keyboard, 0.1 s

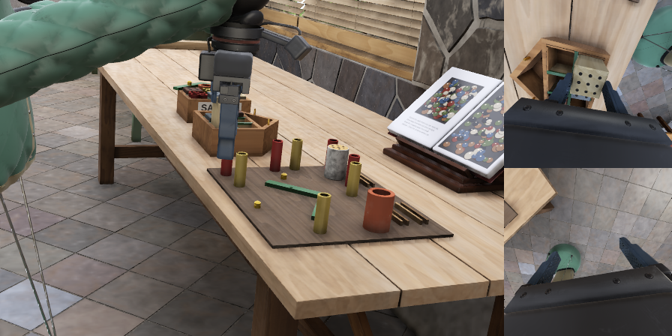R -12 234 868, 0 100 0, -1 0 -100, 110. L -41 373 1801, 0 100 1, -95 0 -32, 56. Camera 1310, 3 30 95, 100 -9 0

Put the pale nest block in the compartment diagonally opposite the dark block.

L> f13 x10
